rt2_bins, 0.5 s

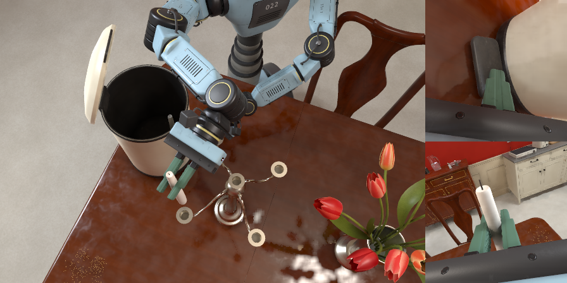R 628 -529 542, 51 -81 -27, -85 -53 -1, 15. L 359 -355 30, 14 -84 -53, -65 -48 59, 0. Camera 817 -517 1190, -35 15 -92, 39 92 0

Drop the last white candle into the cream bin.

0 51 145 133 129 129 59 255 128 128 128 128 128 128 255
